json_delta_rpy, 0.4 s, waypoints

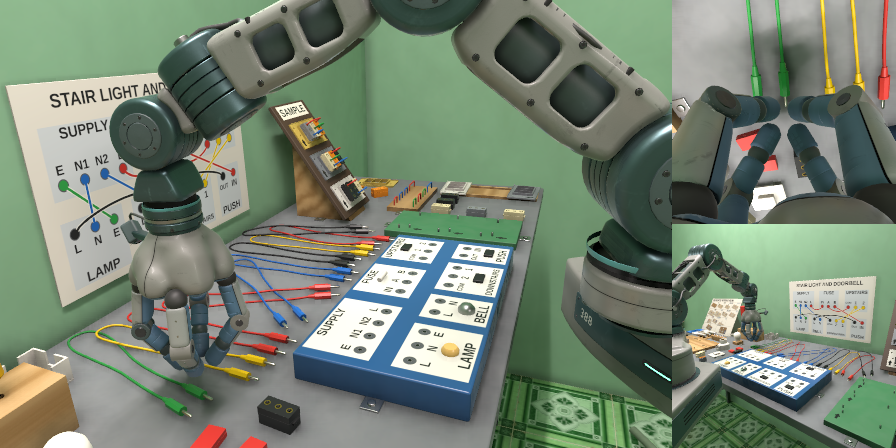R 635 -76 66, -1 0 -100, -100 9 1, 17, tips 0 -18 157, 18 0 156, 0 18 156, -18 0 156. Base. Camera 551 448 396, -16 -93 -33, -98 18 -5

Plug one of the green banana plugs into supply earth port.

{"arm": {"grip": 0.16, "thumb": {"thumb_x": 0.0, "thumb_y": -4.0, "thumb_z": 1.0}, "index": {"index_x": 4.2, "index_y": 0.0, "index_z": 1.3}, "middle": {"middle_x": 0.0, "middle_y": 4.2, "middle_z": 1.3}, "ring": {"ring_x": -4.4, "ring_y": 0.0, "ring_z": 1.8}}, "base": {"forward": 0.3, "left": 0.0, "turn_left": 0.0}}
